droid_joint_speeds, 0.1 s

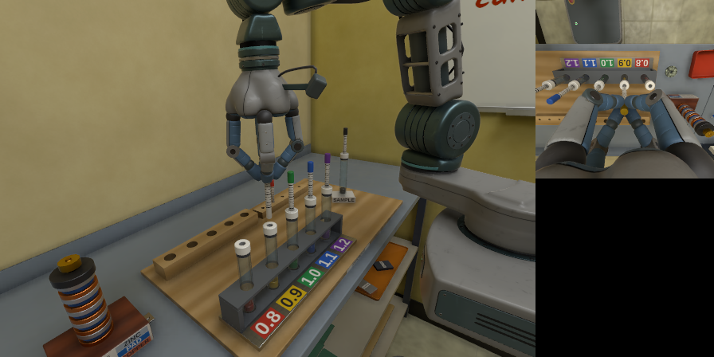R joints 25 -83 10 91 0 78 16, 405 246 271, 0 0 -100, 73 68 0, 7, tips 0 -14 155, 13 0 156, 0 12 155, -13 0 155. Torso joints 591. Base. Camera 131 575 424, 59 -72 -36, -78 -62 -6

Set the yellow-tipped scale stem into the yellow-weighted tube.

[0.01, -0.01, 0.03, 0.06, 0.00, -0.09, 0.00, 1.00, 0.000, 0.000, 0.000, 0.000, 0.000, 0.000, 0.000, 0.000, 0.000, 0.000, 0.000, 0.000, 0.000, 0.000, 0.000, 0.00]
